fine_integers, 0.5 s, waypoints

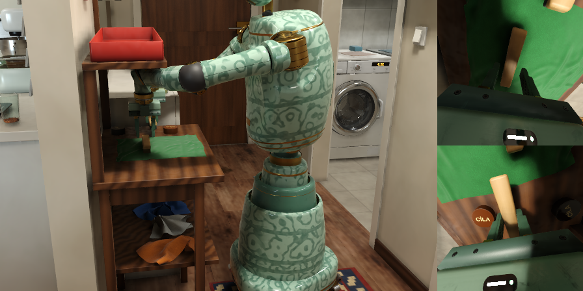R 511 -171 842, 0 1 -100, 100 2 0, 27. L 542 6 836, 0 -1 -100, -100 -2 0, 44. Base. Camera 567 1635 1324, -17 -93 -31, -98 18 0
51111,-17089,84210,-21941,-22410,-145,2708,54185,608,83606,22376,-22037,116,4401,0,0,0

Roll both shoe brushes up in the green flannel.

50241,-11766,83775,-21938,-22413,-144,1748,56862,7399,84036,22271,-22135,111,4101,28,4,-1
